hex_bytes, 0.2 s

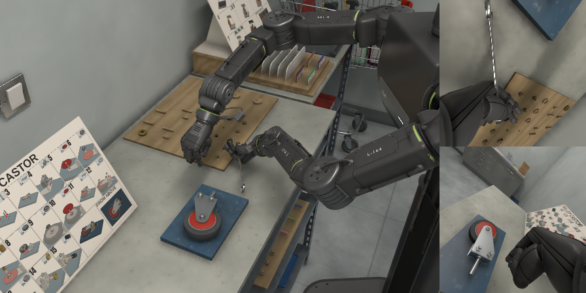R -55 793 959, 0 100 0, -61 0 -80, 0, tips 18 37 67, 15 39 104, 5 36 62, -9 33 56, -19 32 50. L 26 878 1149, -73 0 68, 0 -100 0, 0, tips 13 -56 95, 19 -38 103, 4 -31 100, -8 -36 47, -18 -35 43. Base. Camera 938, 0 61 79, 100 0 0

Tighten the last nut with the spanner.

7196FD7BC7FA7FD9D0FFF80080080080080080080080080080080080080080080074F7F978F8026B0805FFF8007E07EA7FD80C7F68008137F4800800800800800800800800800
